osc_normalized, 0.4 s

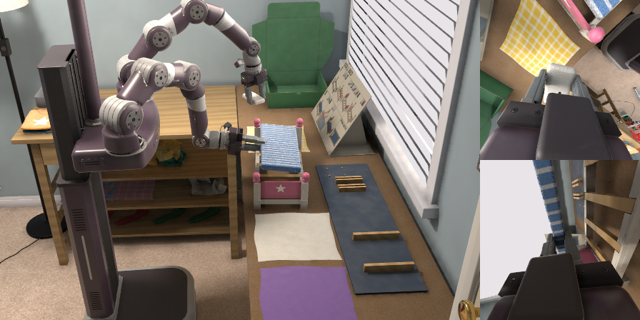R 519 45 922, 99 -11 -13, -13 2 -99, 21. L 529 315 989, 9 4 -99, -89 -45 -10, 52. Base. Camera 316 -1703 1876, 6 86 -50, 100 -8 -2

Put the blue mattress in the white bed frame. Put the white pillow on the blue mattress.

[0.003, 0.001, -0.062, 0.000, 0.000, 0.000, 0.74, 0.000, 0.000, 0.000, 0.000, 0.000, 0.000, 0.08, 0.000, 0.000, 0.000]
